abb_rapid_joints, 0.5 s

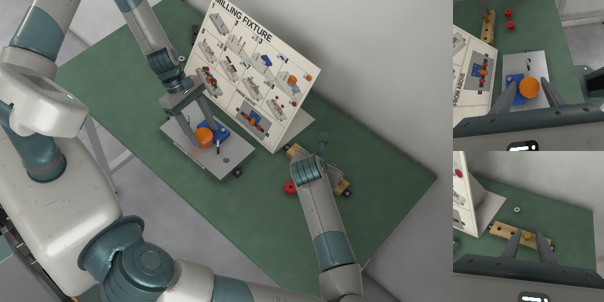R joints 57 43 -68 113 -143 69 49, 695 -165 921, 62 21 -76, 32 -95 0, 40. L joints -63 147 23 125 -145 2 48, 497 132 912, 10 -56 -82, -99 -17 0, 67. Torso joints 748. Camera 3 -549 2124, 35 41 -84, 78 -63 2
T_ROB_R: MoveAbsJ [56.9,42.6,-68.1,112.8,-142.6,69.1,49.0], vmax, fine, tool0;
T_ROB_R: g_MoveTo 39.7;
T_ROB_L: MoveAbsJ [-62.8,146.9,23.1,124.7,-145.4,2.0,47.6], vmax, fine, tool0;
T_ROB_L: g_MoveTo 67.0;
Set_torso [747.7];

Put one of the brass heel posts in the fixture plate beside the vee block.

T_ROB_R: MoveAbsJ [55.4,41.6,-68.5,110.7,-144.4,67.4,48.7], vmax, fine, tool0;
T_ROB_L: MoveAbsJ [-62.9,146.7,23.3,124.8,-144.7,2.3,46.7], vmax, fine, tool0;
